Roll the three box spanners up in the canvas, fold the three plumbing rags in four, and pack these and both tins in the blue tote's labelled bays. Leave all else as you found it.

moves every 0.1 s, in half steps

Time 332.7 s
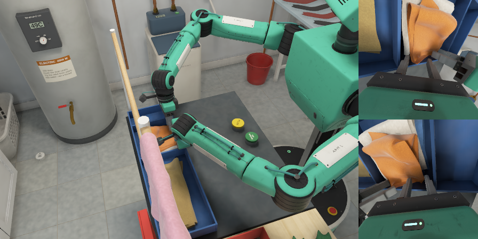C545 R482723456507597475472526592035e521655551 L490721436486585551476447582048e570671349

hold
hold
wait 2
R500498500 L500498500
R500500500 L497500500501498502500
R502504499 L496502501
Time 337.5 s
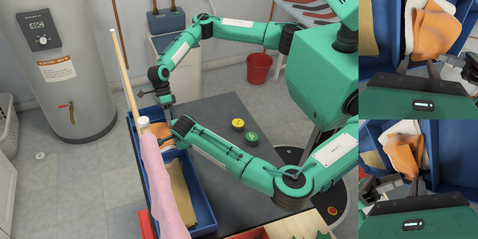C545 R482720456516583447476556580004e524665563 L489723437485585551475447581048e570672350

R505490496501500502500 L508468481498500501493
R505488493503500500500 L511464478
R505486493503500500500 L514464479
R505484493504500502500 L518468481495498507500
R505484493507500502500 L519472482489498514500
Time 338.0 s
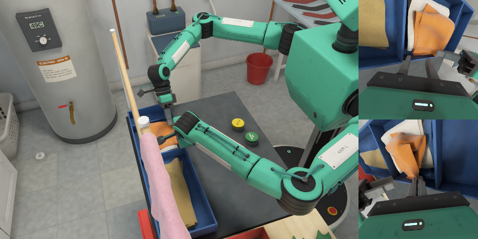C545 R483717454515584449476554581004e524663562 L492714432482585549476448582041e573667345

R507484492510500502500 L523476484484498518500
R505484493510500502500 L524480486482498519500
R505482493508500504500 L526478487482498519500e516460485
R507480492508500504500e495480481 L527478489482498519500
R508480491510500502500e494474477 L527478489482498519500
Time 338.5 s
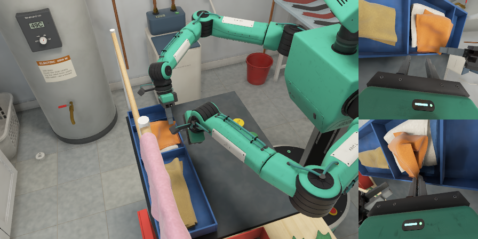C545 R484714452513589456475546585004e523659558 L498709428466587535483458589041e578657339

R507478489510500502500 L527480491482498519500
R508482491511500504500 L525486493482496519500
R508480491511500504500 L522486498484496518500
R507478489510500502500 L520488502484494518500
R508476488510500502500 L518490503484492521500
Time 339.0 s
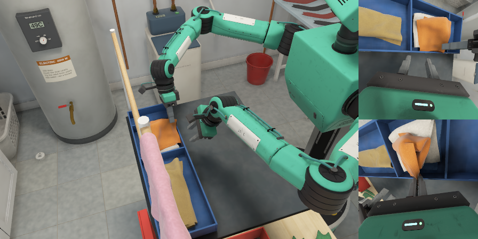C545 R485708450511593464473537589004e521653553 L504705427450584520486469594041e580650338

R510478487511500504500 L518492506484492521500
R510478487511500504500 L519492508484494518500
R510478487511500504500 L519492508484492518500
R508476488511500504500 L518492509482492519500
R508476488510500502500 L516492510482492519500
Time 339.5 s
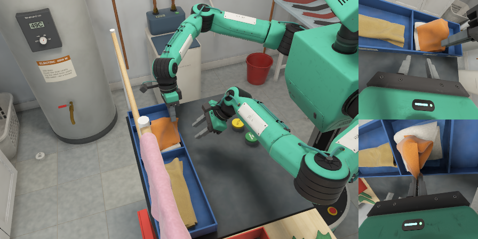C545 R487703446508596474472528592004e521647546 L508703429434575504484482597041e578645342

R510476490510500502500 L516492510484492518500
R511474488511500504500 L516494513484492518500
R512472490511500504500e502470470 L514494514485492520500
R512468490510500502500 L514494517487492518500
R515462490510500502500 L512494518487492518500
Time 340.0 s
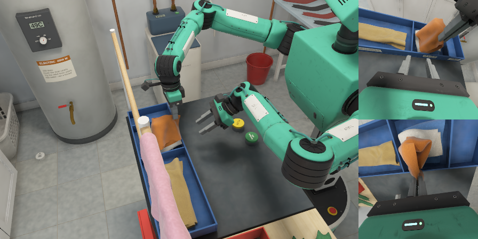C545 R490696444505598483472518594004e521640540 L511701432423562489479492598041e572643351

R515460490508500504500 L510496522488492520500e471494549
R515460490508500504500 L509496524489492519500e471494554
R515460493508500501500 L509494524489490519500
R515462493508500501500 L509496521488490517500
R511470494507500502500 L508496517490494513500
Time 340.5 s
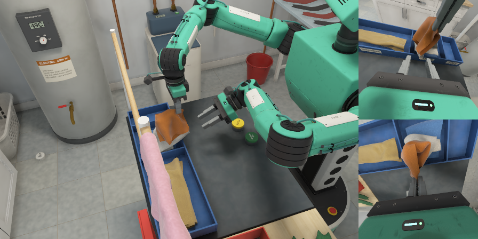C545 R493686441504599490472510595004e523633535 L513700438415546476472499596041e564642365

R507480497 L506498511495496509500
hold
L501498502
hold
R503498497
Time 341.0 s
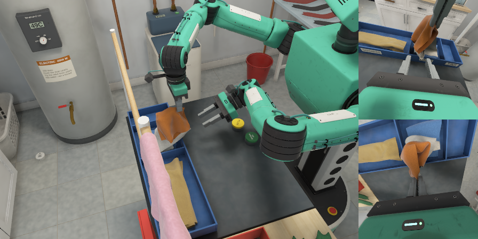C545 R494684441503600492472509595004e523632534 L513700440413542474471500596041e562642369

hold
hold
hold
hold
hold
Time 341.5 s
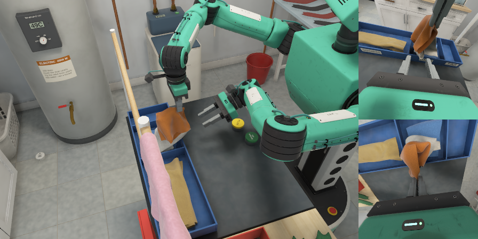C545 R494684441503600492472509595004e523632533 L514700440413542474471500596041e562642369

hold
hold
hold
hold
hold
